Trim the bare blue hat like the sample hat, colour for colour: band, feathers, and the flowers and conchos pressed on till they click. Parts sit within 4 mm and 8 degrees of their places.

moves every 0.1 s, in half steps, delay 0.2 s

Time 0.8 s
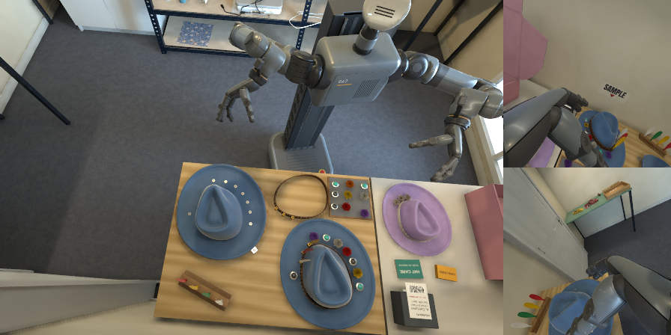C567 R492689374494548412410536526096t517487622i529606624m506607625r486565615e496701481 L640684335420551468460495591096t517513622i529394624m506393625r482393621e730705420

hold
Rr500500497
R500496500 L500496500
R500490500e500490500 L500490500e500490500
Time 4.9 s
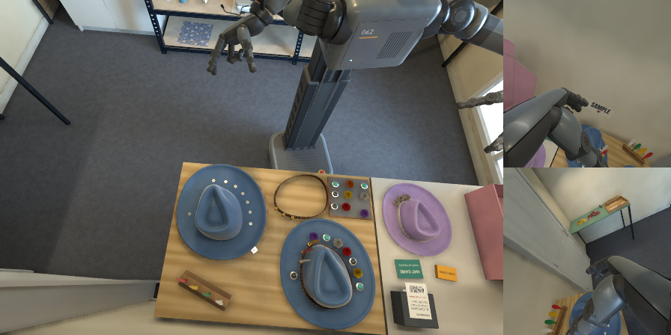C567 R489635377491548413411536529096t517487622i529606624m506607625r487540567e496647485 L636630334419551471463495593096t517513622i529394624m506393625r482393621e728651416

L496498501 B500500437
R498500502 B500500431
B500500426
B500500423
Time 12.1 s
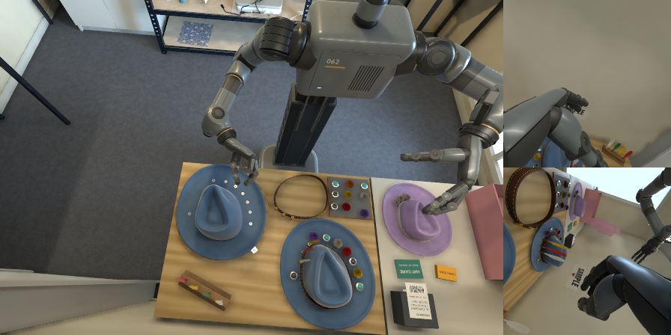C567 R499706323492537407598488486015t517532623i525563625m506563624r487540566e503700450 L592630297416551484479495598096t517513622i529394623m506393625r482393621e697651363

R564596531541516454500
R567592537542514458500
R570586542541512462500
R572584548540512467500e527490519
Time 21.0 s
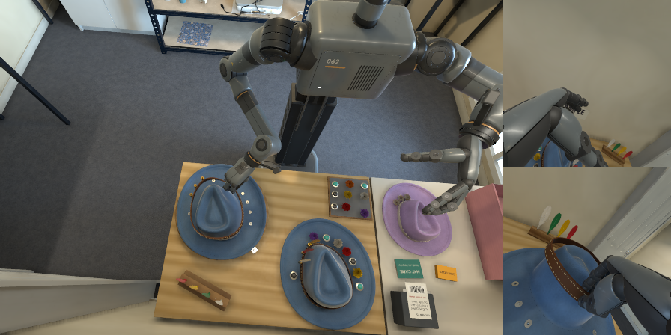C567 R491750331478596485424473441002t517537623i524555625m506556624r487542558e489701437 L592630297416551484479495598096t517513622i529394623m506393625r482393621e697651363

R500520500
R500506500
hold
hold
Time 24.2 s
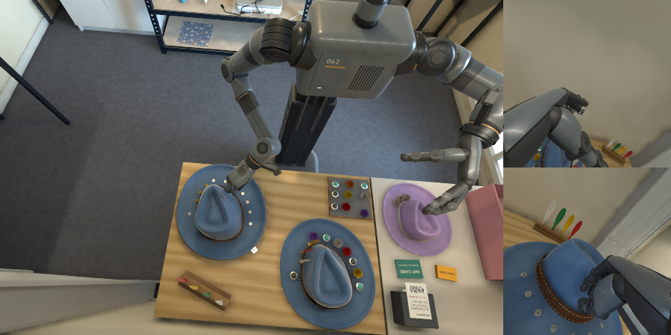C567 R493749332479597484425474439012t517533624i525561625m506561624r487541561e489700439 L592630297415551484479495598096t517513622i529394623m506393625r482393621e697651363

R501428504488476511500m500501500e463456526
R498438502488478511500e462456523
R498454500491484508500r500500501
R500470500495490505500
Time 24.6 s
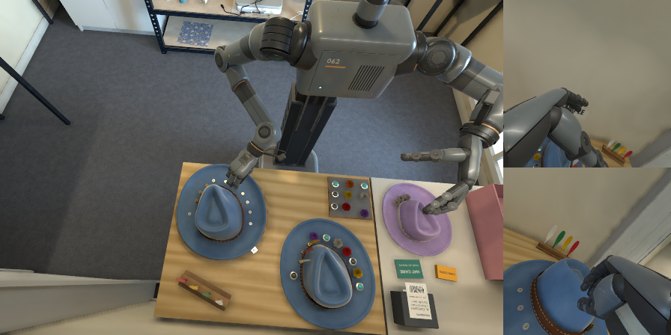C567 R494734333476593473437464431012t517533624i525561625m506561624r487540566e484694444 L592630297415551484479495598096t517513622i529394623m506393625r482393621e697651363

R500486500497494503500
R500496500
hold
hold
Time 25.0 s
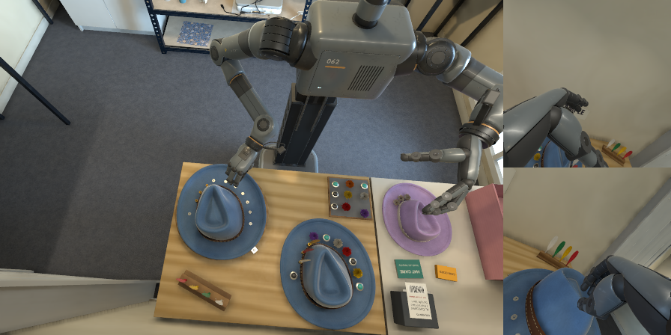C567 R494729333475591468443459428012t517533624i525561625m506561625r487540567e480689446 L592630297415551484479495598096t517513622i529394623m506393625r482393621e697651363

hold
Rt499495501i500506502m500497498
Rt499482502i502521503m500486486
Rt499466501i503535501m500482469
Rt500461497i503536497m500488460
Rt501471496i503524496m500497467
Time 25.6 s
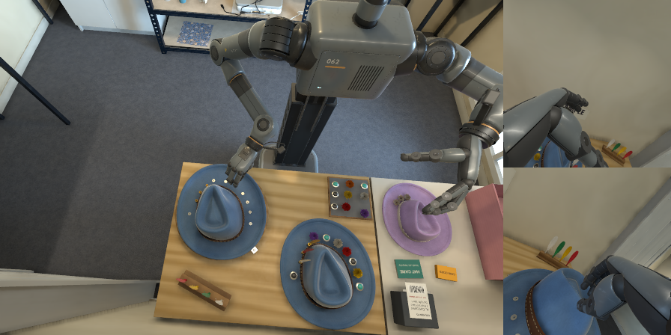C567 R494729333475591468443459429024t516523625i526574627m506552616r487540567e480689446 L592630297415551484479495598096t517513622i529394623m506393625r482393621e697651363

Rm500500482
Rm500500492
hold
R499500496t500502500i500493501
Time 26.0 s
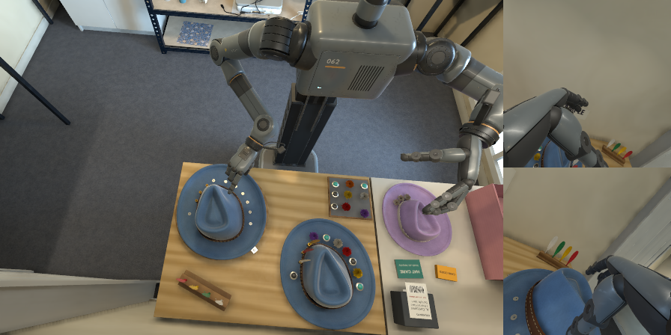C567 R494729333475591468443459429069t517488622i529605624m506544577r487540567e480689446 L592630297416551484479495598096t517513622i529394623m506393625r482393621e697651363

R489500480501502494500t500507501i499488501
R475500458500506490500t500511502i499485501
R461500435501508484500t500515501i499488500e491526449
R454502420500508480500t500514500i499488500e488528435
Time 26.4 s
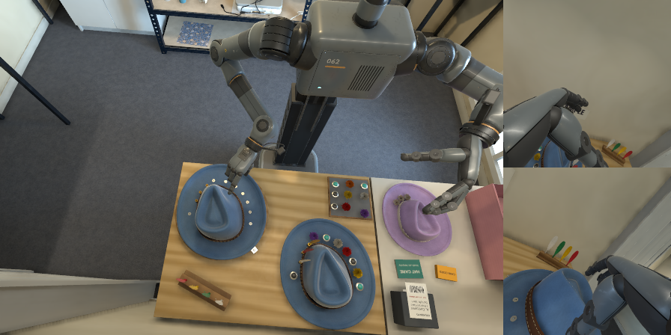C567 R493729331476592468442460429064t517491623i528598625m506544575r487540567e480690445 L592630297415551484479495598096t517513622i529394623m506393625r482393621e697651363

R451500414500510480500t500511500i499489500e491526428
R449500415502510479500t500511500i499488500e492524424
R449498415501510477500t500512500i499488500e491520422
R451500414499510478500t500510500i499488500e493514420
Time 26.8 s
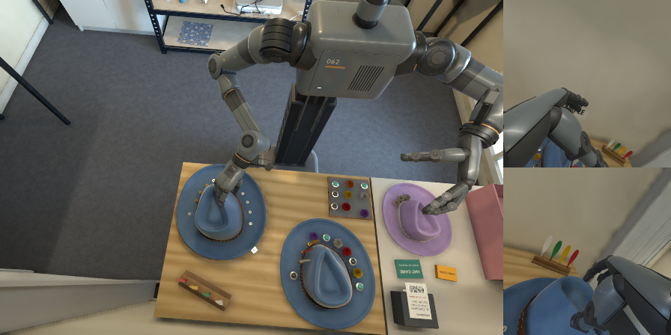C567 R483729312489595470431471434038t517508624i527581625m506544575r487540567e478697427 L592630297416551484479495598096t517513622i529394623m506393625r482393621e697651363

R451500414500512480500t500508500i499488500e495510419
R449500415500512480500t499508500i499494500e494504417
R447500415499510478500t499509500i499495500
R446500413499510478500i500498500
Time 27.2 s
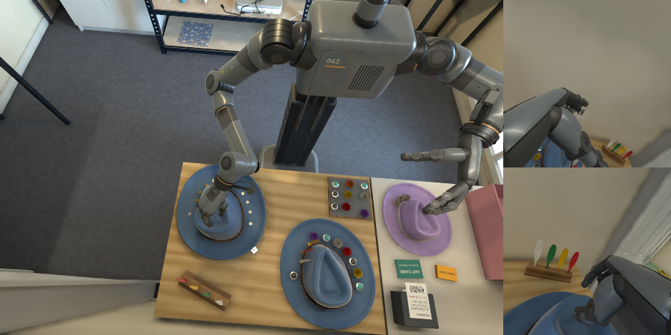C567 R472730293503596471422484440019t517520624i525566625m506544575r487540567e476699409 L592630297416551484479495598096t517513622i529394623m506393625r482393621e697651363

R449502415500512480500t500502499i499493498m500500499r500500499
R449502415500510480500t500501500i500499500m500499500r500500501
R449500415500510480500i500499500m500500501r500500501
R447500415500512480500t501505499i500497499m500500499r500500499
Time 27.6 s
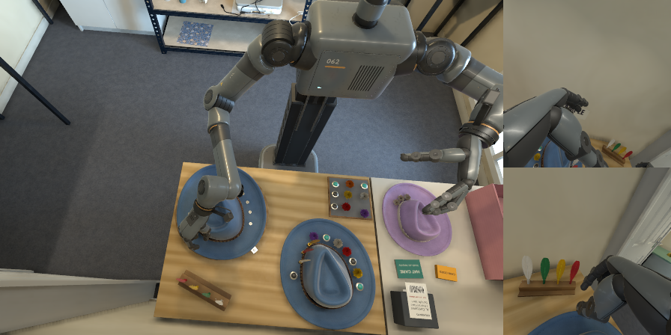C567 R463730276515594471416497445010t517527624i525562625m506544575r487540567e477698394 L592630297416551484479495598096t517513622i529394623m506393625r482393621e697651363

R450502421500512480500t500502500i500501500m500501500r500500499
R454502428500510482500t500502500i500499500
R464502446499506488500t500504499i500497499m500500498r500500498
R476500466499504494500t500501500i500502500m500499500r500500501
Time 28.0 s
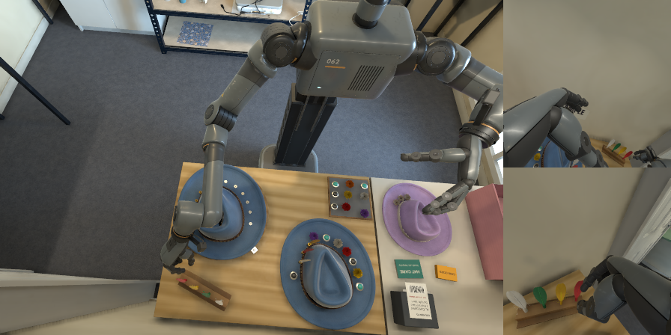C567 R452730256531590469413513452006t517529623i525560624m506544574r487540566e481689368 L592630297416551484479495598096t517513622i529394623m506393625r482393621e697651363

R489500486500504498500r500500501
Rt500499501
Rm500500501
R500500500
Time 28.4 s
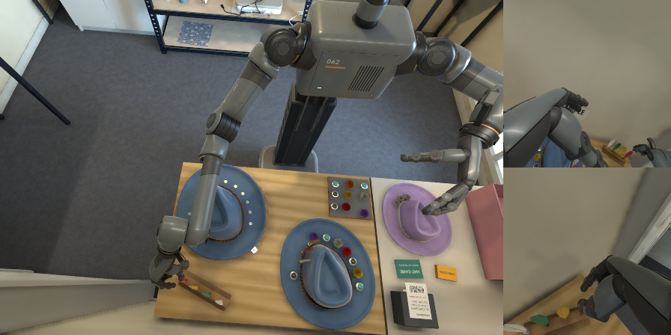C567 R448730249535588468413518455006t517530623i525562624m506543574r487540567e483684362 L592630297416551484479495598096t517513622i529394623m506393625r482393621e697651363

hold
R502502498
R513512493
R524522489
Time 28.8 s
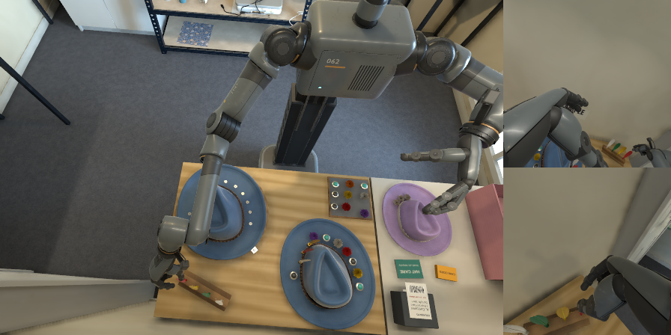C567 R448730249534588468412518455006t517530624i525562624m506543575r487540567e483685362 L592630297416551484479495598096t517513622i529394623m506393625r482393621e697651363

R530526485
R530526485
R524524489
R519520492
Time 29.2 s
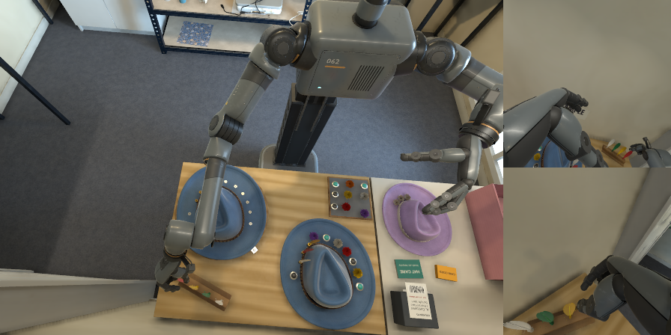C567 R452734247534588468412518455006t517530624i525562624m506543575r487540567e486685360 L592630297416551484479495598096t517513622i529394623m506393625r482393621e697651363

R515518493
R509514494
R506510499
hold
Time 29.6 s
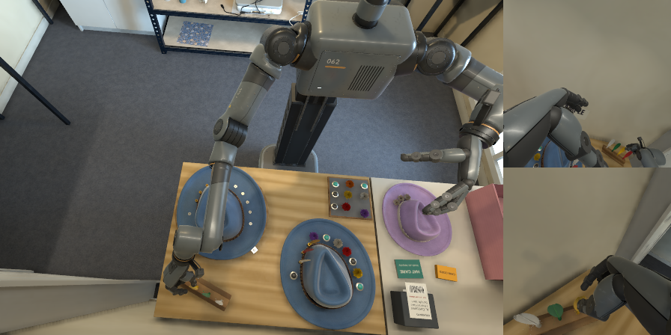C567 R457739244534588468412518455006t517530624i525562624m506543575r487540567e489686357 L592630297416551484479495598096t517513622i529394623m506393625r482393621e697651363

hold
Rt500504500i500499501
Rt500506500i500497501
Rt500506500i500496500
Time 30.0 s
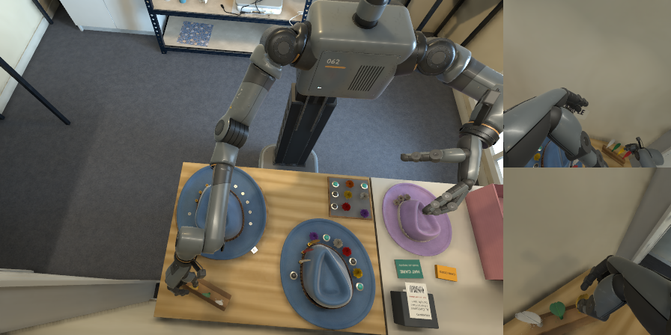C567 R457740244534588468412518455006t517530624i525562625m506543575r487540567e489686357 L592630297415551484479495598096t517513622i529394623m506393625r482393621e697651363

Rt500505500i499493500
Rt500505500i499493500
Rt500505500i499494500
Rt500502499i500495499
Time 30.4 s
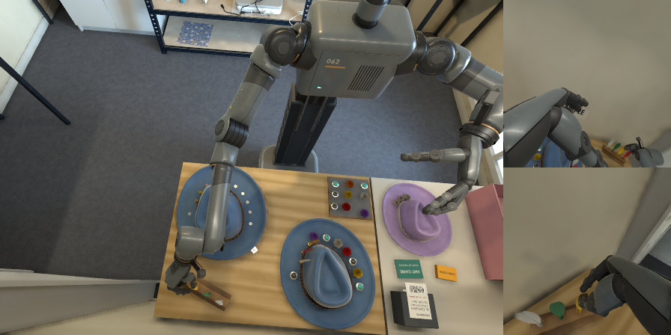C567 R457740244534588468412518455000t517537624i524556626m506543575r487540567e489686357 L592630297415551484479495598096t517513622i529394623m506393625r482393621e697651363

Rt501505498i500494497m500500499r500500499
Rm500500497r500500497
Rt501506498i500495498
Rm500500497r500500497
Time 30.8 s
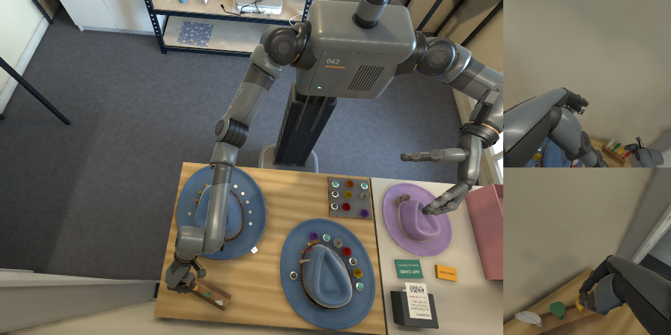C567 R457740244534588468412518455000t517540623i524553625m506543574r487540566e489686357 L592630297416551484479495598096t517513622i529394623m506393625r482393621e697651363

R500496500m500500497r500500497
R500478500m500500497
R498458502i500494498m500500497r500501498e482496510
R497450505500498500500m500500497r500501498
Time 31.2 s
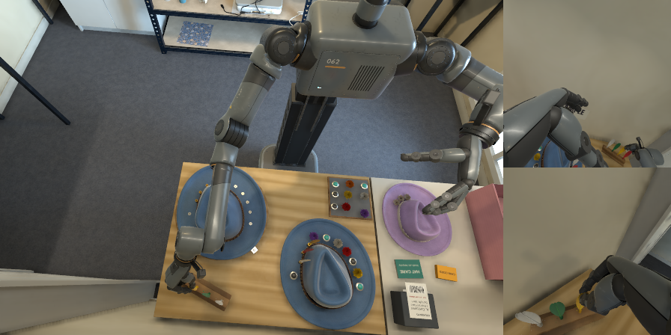C567 R457738244534588468412518455000t516540623i524553625m506544570r487540562e489686358 L592630297415551484479495598096t517513622i529394623m506393625r482393621e697651363

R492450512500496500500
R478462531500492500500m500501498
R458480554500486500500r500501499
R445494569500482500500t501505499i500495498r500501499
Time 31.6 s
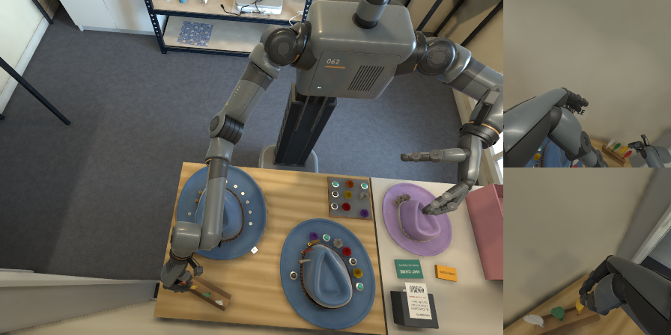C567 R456729246535588468413517453000t516542623i524550624m506544567r487541560e485685360 L592630297415551484479495598096t517513622i529394623m506393625r482393621e697651363

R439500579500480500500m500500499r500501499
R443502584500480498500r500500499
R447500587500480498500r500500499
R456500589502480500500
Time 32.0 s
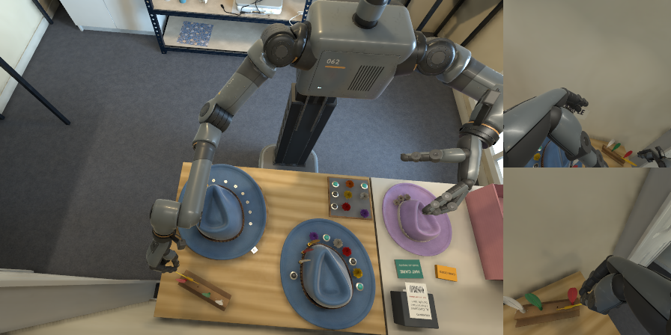C567 R444728262538588473420517442000t516541623i524551624m506544566r487542559e476688373 L592630297415551484479495598096t517513622i529394623m506393625r482393621e697651363

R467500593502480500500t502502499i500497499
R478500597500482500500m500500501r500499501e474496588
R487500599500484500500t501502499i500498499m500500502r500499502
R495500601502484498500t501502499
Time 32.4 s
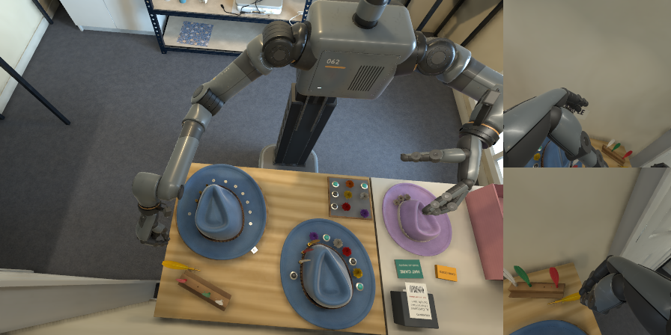C567 R435728282542588479430517431000t516541623i524551624m506544566r487542558e469688390 L592630297415551484479495598096t517513622i529394623m506393625r482393621e697651363

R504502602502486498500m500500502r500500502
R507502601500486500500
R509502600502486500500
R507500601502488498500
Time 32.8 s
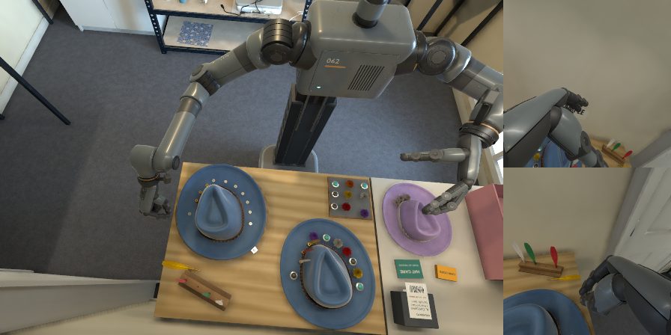C567 R434728304543589484438517424000t516541623i524551624m506544568r487541561e466688411 L592630297415551484479495598096t517513622i529394623m506393625r482393621e697651363

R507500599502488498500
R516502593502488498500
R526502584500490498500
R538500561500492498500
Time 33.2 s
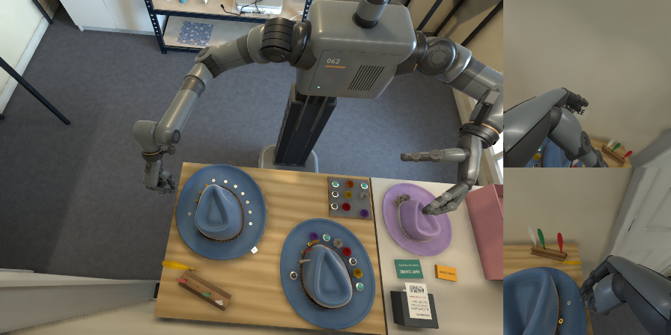C567 R436727326545589489445517418000t516541623i524551624m506544568r487541561e469686430 L592630297415551484479495598096t517513622i529394623m506393625r482393621e697651363

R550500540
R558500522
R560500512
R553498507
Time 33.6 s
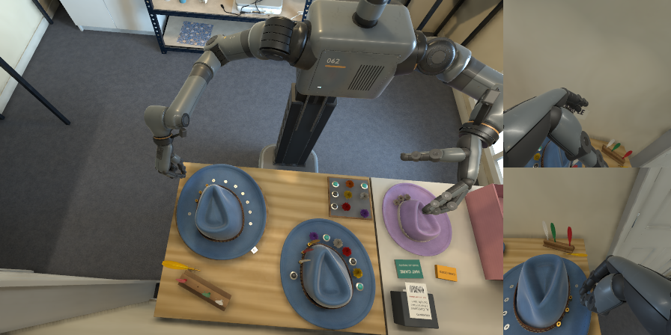C567 R447727339545589490449517416000t516541623i524551624m506544568r487541561e477686446 L592630297415551484479495598096t517513622i529394623m506393625r482393621e697651363

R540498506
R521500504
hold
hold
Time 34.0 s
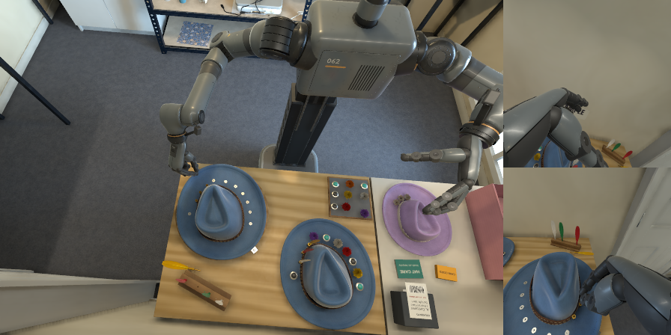C567 R456727341546588490449517416000t516541623i524551624m506544568r487541561e481687449 L592630297415551484479495598096t517513622i529394623m506393625r482393621e697651363

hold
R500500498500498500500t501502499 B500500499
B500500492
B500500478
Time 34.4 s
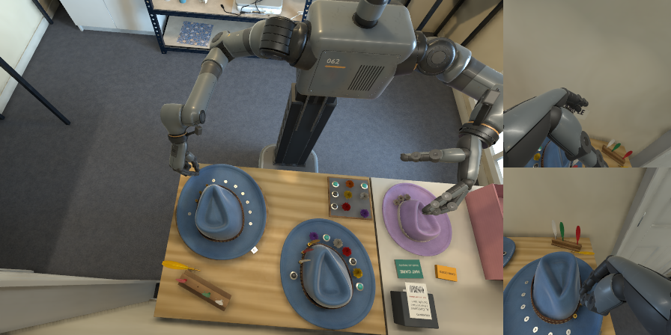C567 R455727341546588491450517415000t516541623i524551624m506544568r487541561e480687449 L592630297416551484479495598096t517513622i529394623m506393625r482393621e697651363

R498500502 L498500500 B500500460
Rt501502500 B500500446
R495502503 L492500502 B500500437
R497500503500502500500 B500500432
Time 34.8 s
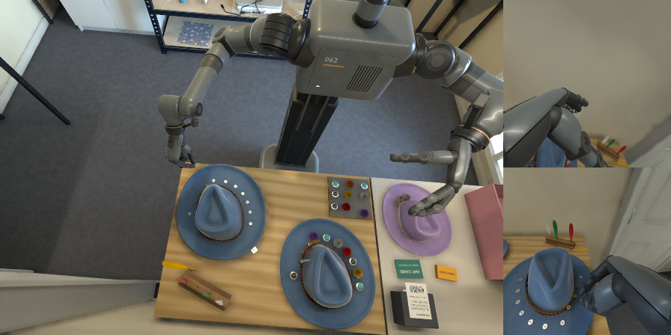C567 R448727354545588486441517421000t516540622i524551624m506544568r487541561e483687459 L580630297414551493489495599096t517513622i529394623m506393625r482393621e690651351

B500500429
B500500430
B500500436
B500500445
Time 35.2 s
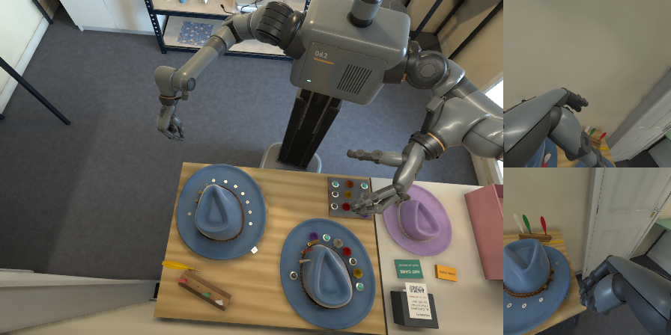C567 R436727384541588477426517436000t516541623i524551624m506544568r487541561e494687479 L552630300415551511510495599096t517513622i529394623m506393625r482393621e672651330

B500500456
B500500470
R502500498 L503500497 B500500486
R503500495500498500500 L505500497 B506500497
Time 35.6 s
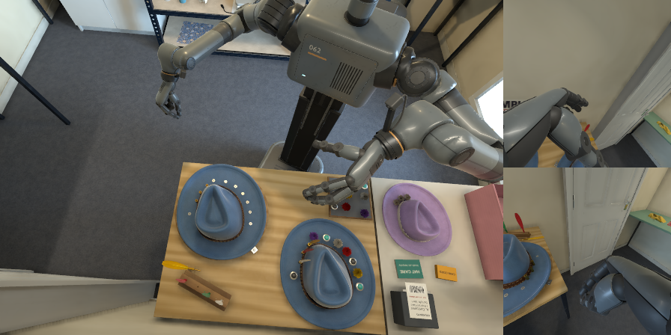C567 R432727404537588471417517447000t516541623i524551624m506544568r487541561e502687491 L535630305417551523524495597096t517513622i529394623m506393625r482393621e658650318

B520500501
B535500501
B546500500
B549500499
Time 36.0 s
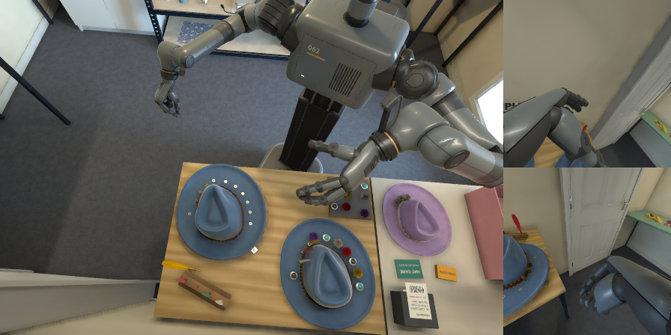C567 R429726399536588471417516446000t516541623i524551624m506544568r487541561e499687484 L533629300417551523524496597096t517513622i529394623m506393625r482393621e654650310

B545500499
B534500499
B517500500
B503500505
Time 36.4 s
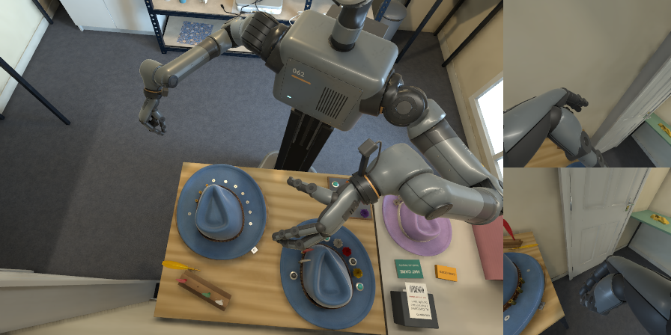C567 R417728379537588472417518447000t516541623i524551624m506544568r487541561e489687467 L520631279418551524525494597096t517513622i529394623m506393625r482393621e644651293

B498500519
Ri500498499 L508494510 B499500537
R499500494 B500500553
R499502486 L499506484 B500500563
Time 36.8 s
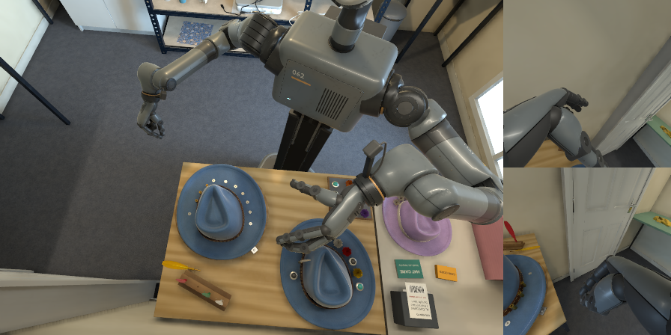C567 R420727374538588473420517442000t516541623i524551624m506544568r487541561e485687462 L528629280416551519520496598096t517513622i529394623m506393625r482393621e649650297

R500500490 B500500567
Rt501501499 L504500501 B501500567
B500500561
Ri500498500 B500500551
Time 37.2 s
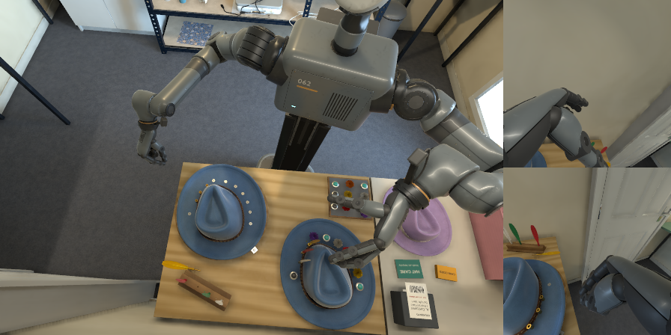C567 R426727347543588481431518430000t516541623i524551624m506544568r487541561e477687450 L548630272414551505503495600096t517513622i529394623m506393625r482393621e663651310

B500500537
Rt501502500 B500500521
R498502498i500498499 L495502495
R498500502 L496500501
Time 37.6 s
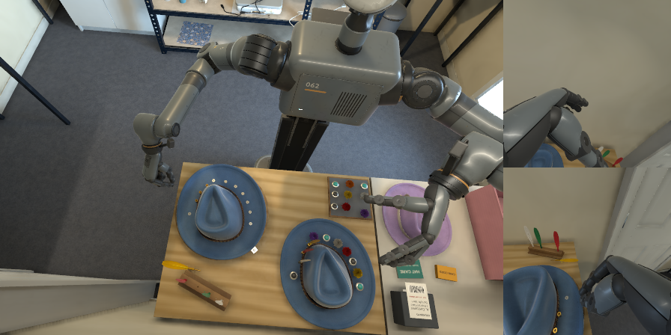C567 R435727328545588487442517420000t516540622i524551625m506544568r487541561e469687433 L568630272414551492488495599096t517513622i529394623m506393625r482393621e677651329

R499500504
hold
hold
hold
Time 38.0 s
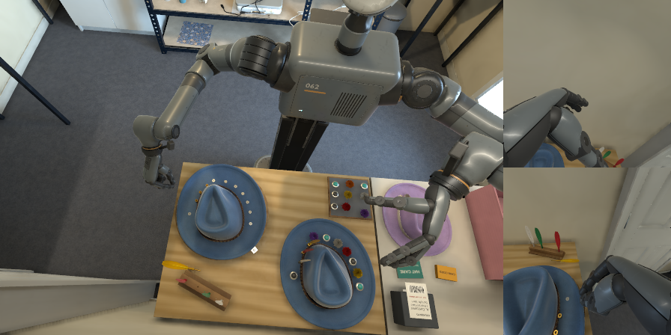C567 R434727328545588487442517420000t516540623i524551624m506544568r487541561e469687434 L567630273414551492488495599096t517513622i529394623m506393625r482393621e677651328

L500500498
hold
hold
hold
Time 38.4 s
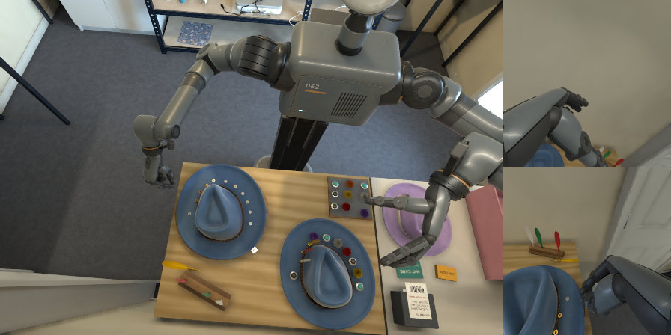C567 R435727328545588487442517420000t516540623i524551624m506544568r487541561e469687434 L567630272414551492488495599096t517513622i529394623m506393625r482393621e677650328

R497508478500498500500t501500500i500499500m500500501
R496518454498494500500t501492501i501508501m500499503r500499502
R493526432496492501500t501482501i502519501m500500505r500499505
R490532416496492501500t500479500i502522500m500500505r500499505
